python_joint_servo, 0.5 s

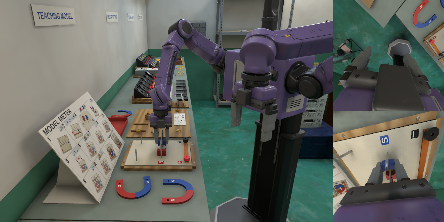R joints 130 8 25 99 -25 -47 -5, 499 -131 53, 0 0 -100, -85 52 0, 36. L joints 161 49 26 105 -22 -98 59, 464 315 277, 0 0 -100, 0 -100 0, 94. Torso joints 728. Base. Camera 947 730 558, -45 -82 -35, -87 49 -2
right.servo_j([2.266, 0.138, 0.431, 1.736, -0.440, -0.828, -0.086])
right.gripper.move(0.036)
left.servo_j([2.812, 0.850, 0.450, 1.840, -0.390, -1.706, 1.023])
left.gripper.move(0.094)
torso.move(0.728)
base.move(0.000, 0.000, 0.000)

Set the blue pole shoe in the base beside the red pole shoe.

right.servo_j([2.240, 0.139, 0.433, 1.729, -0.468, -0.813, -0.074])
right.gripper.move(0.000)
left.servo_j([2.816, 0.850, 0.450, 1.839, -0.387, -1.710, 1.024])
torso.move(0.727)
